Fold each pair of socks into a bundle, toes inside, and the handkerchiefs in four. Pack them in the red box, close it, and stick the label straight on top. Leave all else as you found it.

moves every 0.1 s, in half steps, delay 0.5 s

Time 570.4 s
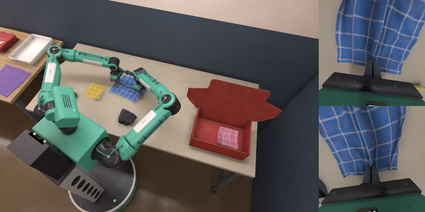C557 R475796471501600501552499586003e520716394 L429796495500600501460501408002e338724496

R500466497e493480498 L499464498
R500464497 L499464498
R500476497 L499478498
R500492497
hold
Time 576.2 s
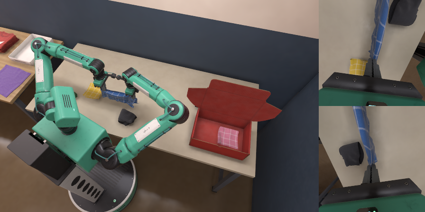C557 R466765439500600500530500596002e527697370 L415763455500600500471500404002e328702487

R511514534494500502500 L511514534494500502500
R510512537494500502500 L510514537493500500500e502516506
R510514537491500502500 L512514536491500502500
R511518534491500502500 L511516532490500503500
R510520530490500503500 L510520530490500503500
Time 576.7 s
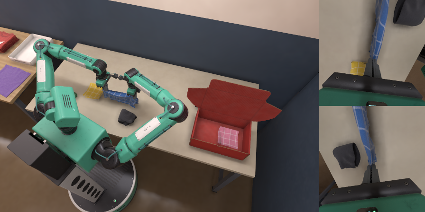C557 R467771444499600497530504595002e527701374 L416769460499600497471497404002e329706489

R508522527488500504500 L509524528488500504500
R508524527488500504500 L508524527488500504500
R509526528488500504500 L508524527488500504500
R508526527488500504500e482526539 L509524526488500504500
R508524524488500504500e479524538 L509524526488500504500
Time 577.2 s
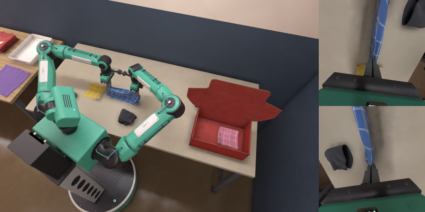C557 R470775454497599489530512595002e524706383 L420774470497599488471488405002e330711491

R508524524488500504500e479526536 L508524524488500504500
R508522524488500504500 L508524524488500504500
R508522524488500504500 L508520524488500504500
R508522524488500504500 L508520524488500504500
R508522524488500504500 L508520524490500503500e524518505
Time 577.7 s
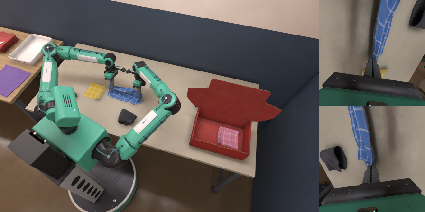C557 R473782462493597477529524593002e520713392 L422781478493597476471475407002e333718494

R508520524490500503500 L508520524490500503500e524518505
R507518522490500503500 L508518521488500504500e526522505
R507520522490500503500 L508520521488500504500e528520504
R507518520490500503500 L507518520490500503500e525522504
R503510510 L504510512
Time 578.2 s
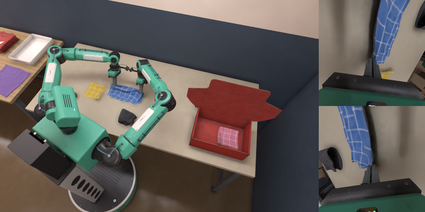C557 R475789469489593465528537589002e515720401 L424788485489593465472463411002e338725496

R501502502498500501500
hold
hold
hold
R499498498500500500506 L499498498498500501507
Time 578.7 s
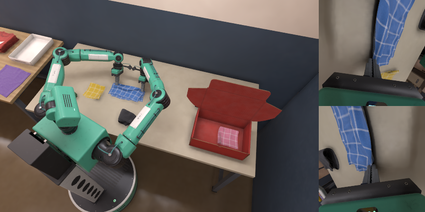C557 R477794475486589456527546584002e507728410 L426793492486588455474453416002e343730497

R499496498500500500512 L500496497498500501512
R500494497 L502494499
R502494499500500500508 L502494499500500500508
R502494499 L500494500
R501494502 L501494502
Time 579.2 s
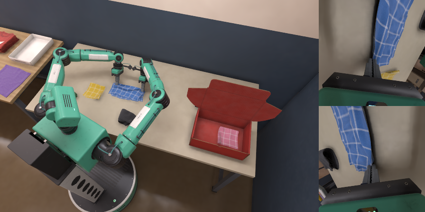C557 R477794475486588455526547584002e507729411 L426793492486589456474453416002e344730497

R503492510 L503492510
R507494522 L508492521
R512494536 L512494536
R515494544 L515494544
R509496528 L510496530
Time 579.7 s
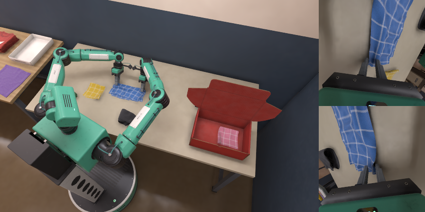C557 R477793476486588455526547584022e506728411 L426792492486588455474453416022e344730497

hold
hold
hold
R502498499
hold
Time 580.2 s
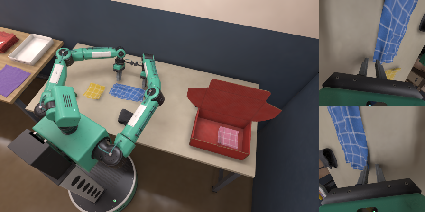C557 R480792485486588455526547584022e499732416 L429791501486588454474452416022e348731497

R500484497504500499500e496488501 L502482499506500498500e502482499
R500456500512500496500e506464491 L500456500512500496500
R502438499518500494500e515456484 L500440500516500495500
R502440499518500494500e516460481 L500442500518500494500
R500454500515508494503e512466483 L501450502517498492503
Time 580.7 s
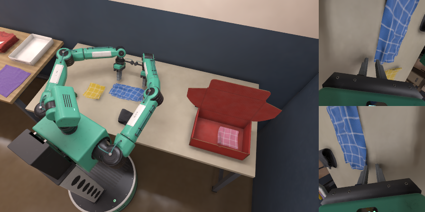C557 R480792485486588455526547584022e498732417 L429791501486588455474453416022e349731497

R496462498511520492500e511470482 L496460501512498489500
R491468492508530491503e513472480 L488466497508498487503
R488470484507534490500 L478468494508498487500
R483470478507534490503 L470468490508498487503
R478472474507534490500 L462470489508498487500
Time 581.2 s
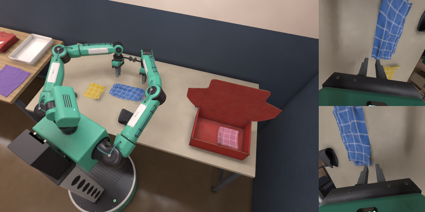C557 R480780486490594466529535589023e501723413 L429779502490594466472465411023e346723496

R477476472507534490503 L457474490506496485503
R476480471510534490500e511462472 L453476488506496485500
R473482470508534491503 L452478486508498487503
R472484469507534490500 L452482486508498487500
R473488470507534490503 L456486488506498485503
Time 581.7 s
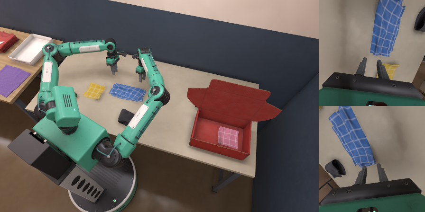C557 R477772483491597477556524579031e506713406 L424770501502597474470476408031e334719494

R475492474507534490500 L460490487506498485500
R476496475507534492503e492470486 L464492485506498488505
R476498478504534495500 L466496485503498488500
R474496479503534498503 L471498484500500487505e454516482
R473498480503534498500 L471498484499500488500e456514481
